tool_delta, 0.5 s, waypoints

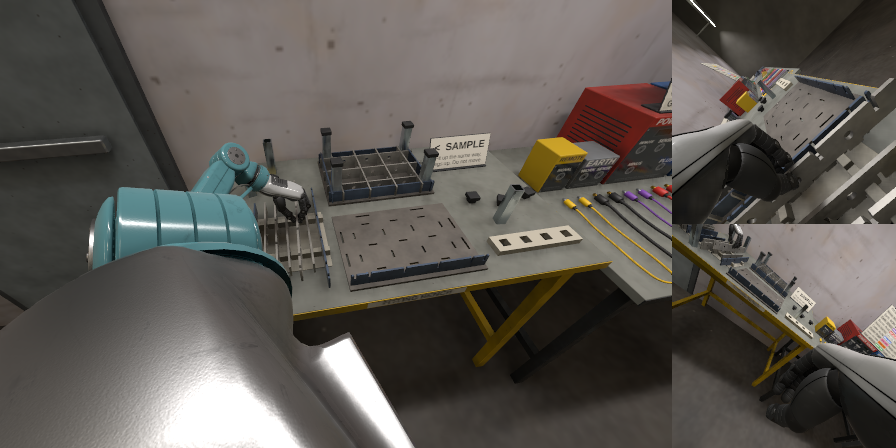R 521 381 -161, 0 100 1, 3 -1 100, 13, tips 15 33 124, 21 61 125, 5 60 125. L -106 516 556, 14 99 3, -97 14 -18, 0, tips 15 -40 124, 22 -54 125, 4 -55 125. Base. Head 62 44. Camera 607, 0 70 72, 100 0 0

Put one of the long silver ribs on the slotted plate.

R500500500500500500499t499500500i499499500 L528442480500496466500t503478491i498514494m500506497 B500500500
